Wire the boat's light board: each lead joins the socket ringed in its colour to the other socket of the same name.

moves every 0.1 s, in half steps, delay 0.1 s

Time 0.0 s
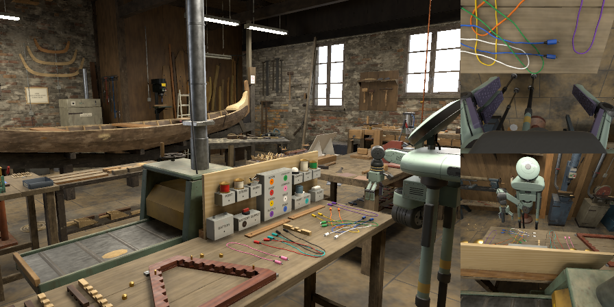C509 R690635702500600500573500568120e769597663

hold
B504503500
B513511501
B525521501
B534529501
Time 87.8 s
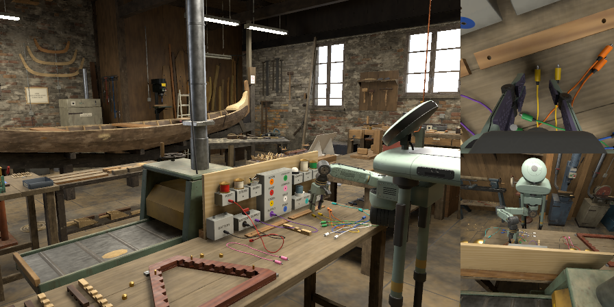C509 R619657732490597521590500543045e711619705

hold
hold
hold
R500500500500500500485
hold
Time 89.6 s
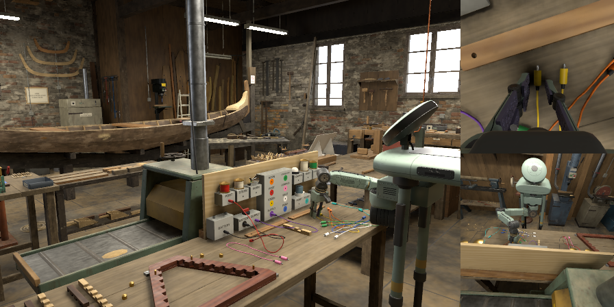C509 R619667732490597521590500543030e712625705

hold
hold
hold
R500502500502502499478
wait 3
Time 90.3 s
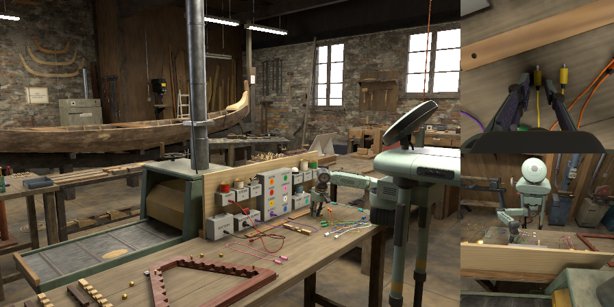C509 R618667732490597521591500542026e712625705

hold
hold
hold
hold
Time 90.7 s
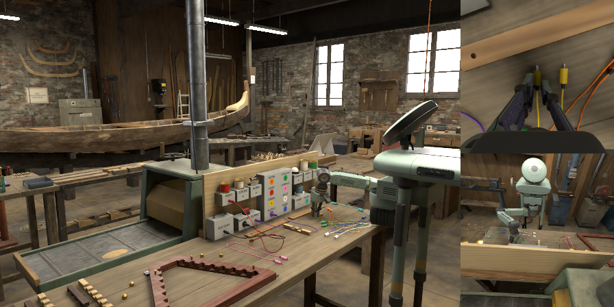C509 R619667732491597521591500542013e712625705

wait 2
R500482500e497486500
R497462500500498500500e497476500
R488440495e487464503
R475436487500498500500e472460508
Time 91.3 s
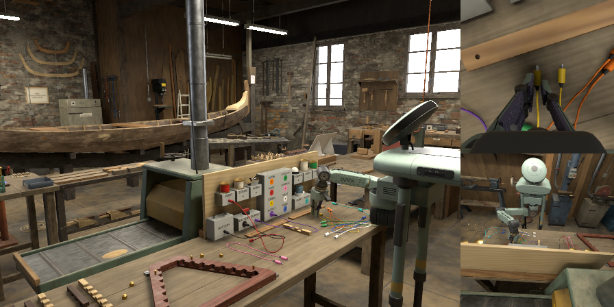C509 R618663732490597521590500543013e712622705

R451446474500494500500e455462515
R428464462500488500500
R411474453500484500500
R400476446500482500500
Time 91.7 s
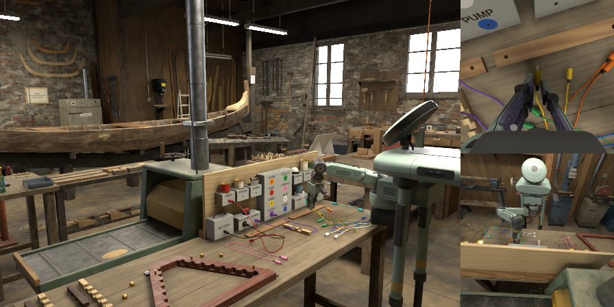C509 R609652727490597521588499547013e703615708

R396476444501480502500e406474520
R398476446501480502500e405472513
R394476451500480503500e402478509
R395478461500482503500e402482503
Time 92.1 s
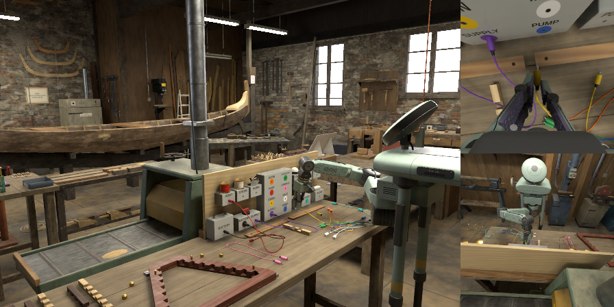C509 R585646714487597519580499560013e677608713

R404482478500486503500e411484498
R423486493501490502500
R449492505501492502500
R475498508
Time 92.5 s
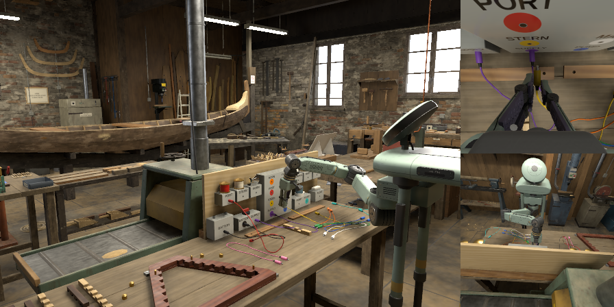C509 R566643710484597518574499568013e661606712

hold
R498500501
hold
hold
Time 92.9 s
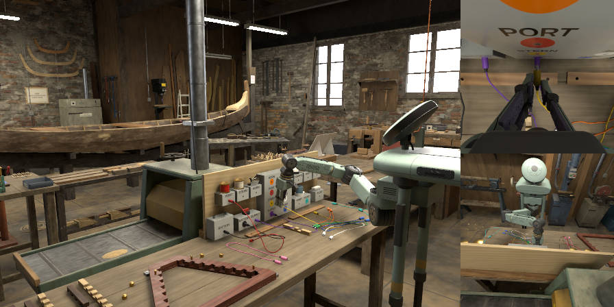C509 R564643711484597518573500568013e661606712

hold
R497500503
R494500508
R489500512499498498500
R486500515
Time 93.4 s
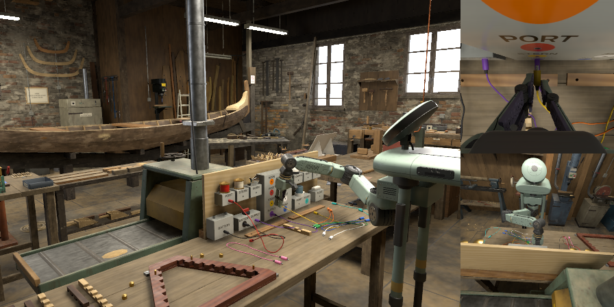C509 R563643712484597518573500569013e659607712

R486500515
R489500515
R489500512
R488500513501500502500
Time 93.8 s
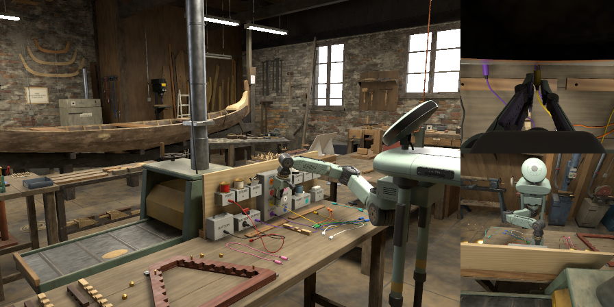C509 R560643715484597517572500569013e657607712

R488502516504500505500
R489504520507500508500
R486504523
R487502522
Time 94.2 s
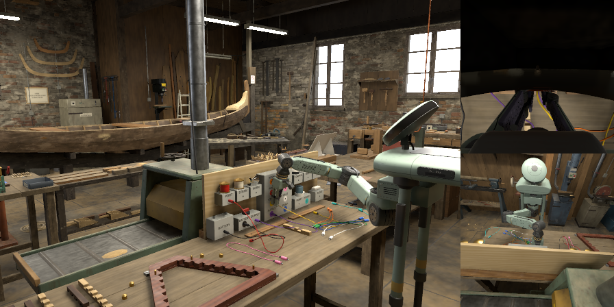C509 R559643716482597518572500570013e656608712

hold
hold
R497502508501502502500
R501500502499502498500e499494498
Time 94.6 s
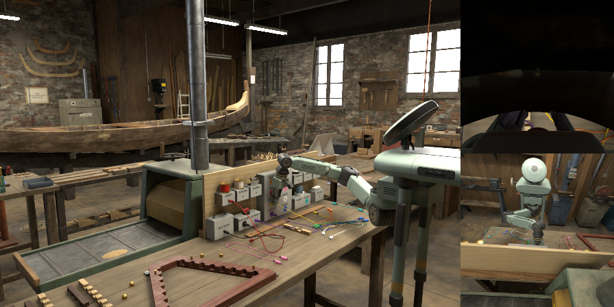C509 R558643717483597518572500570013e656608712

R503500500e502494499
Re502494499
hold
R501500502
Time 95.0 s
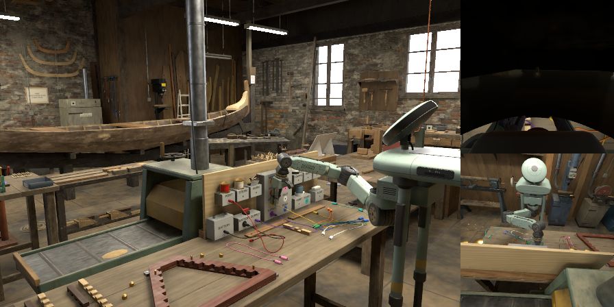C509 R558643717483597517572500569013e656607712

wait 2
R503500500499502498510
R503500500499502498506
R500500500500500500500
R500500500
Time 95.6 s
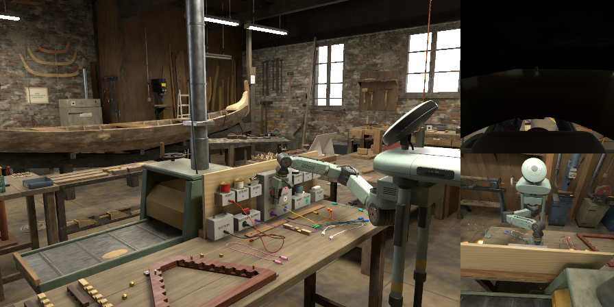C509 R559643717484597517572500569019e656607712

R502492499
R505474496
R514464483500502500500
R531466465
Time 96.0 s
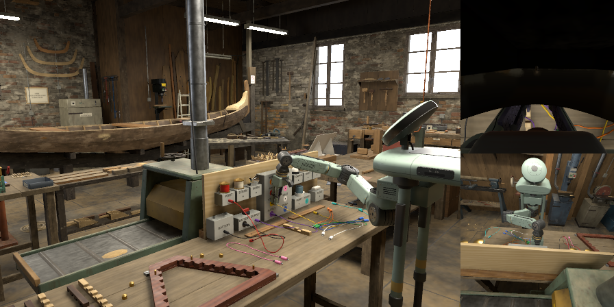C509 R559639716483597517572500569019e656606712

R541472441500508500494e529476496
R541480416500518500500e523470493
R518484405499526498500e494464487
R486480401499532498500
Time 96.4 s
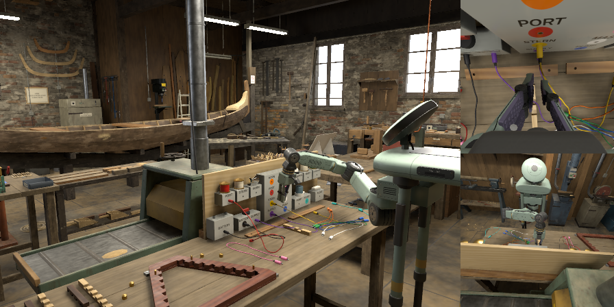C509 R567634703485597519578500562013e661601711

R453472403499536498500
R432470413499536498500
R424470418499538498500e395456446
R422470419500538500500e398460437
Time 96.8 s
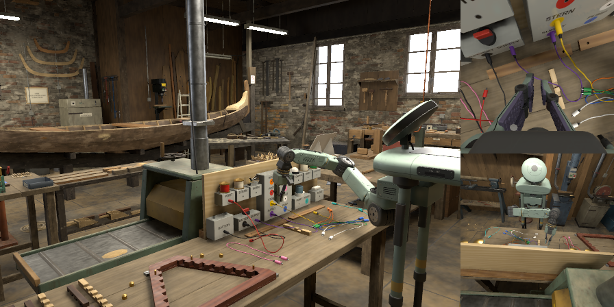C509 R557628683491597521592500540013e646593704

R422468422501536502500e401468432
R421468421498536501500e402474424
R422470422498536501500
R422470419501538502500
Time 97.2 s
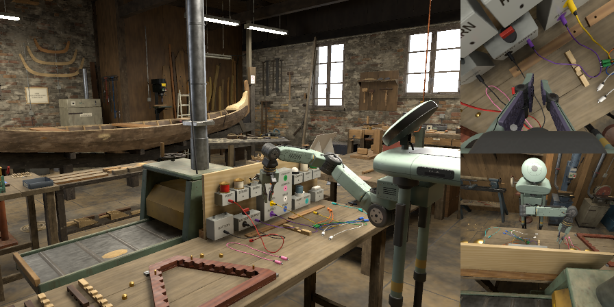C509 R538621664498597522599499510013e619585685

R422480422501536502500
R423496424501534502500
R432522434501532502500e429518416
R447552448501524502500e452526444
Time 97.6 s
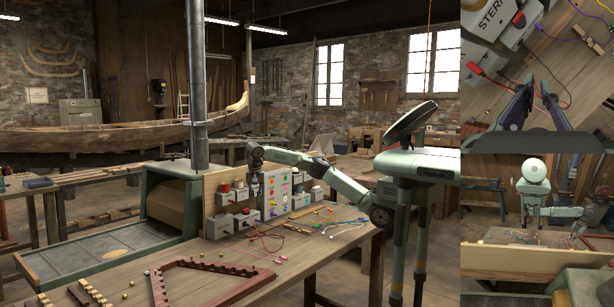C509 R524619650504597523599499487013e604586669

R467574468500514503500e470534484
R483590486498506501500e486538515
R495598497e495538531
R500596500e499538533
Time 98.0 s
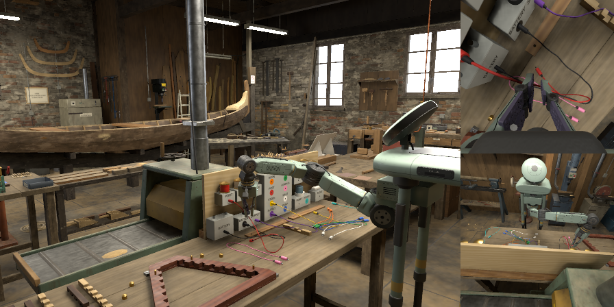C509 R518635644506597522597499477013e596592663

R500594500e499538530
R501584502500500500500
R500564500500500500532
R500540500
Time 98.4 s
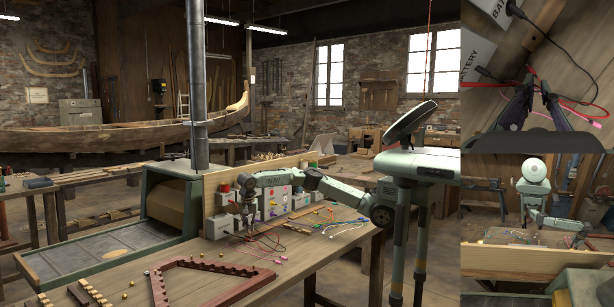C509 R518653644506597523597500477013e596600669

R500520500
R500508500
hold
hold
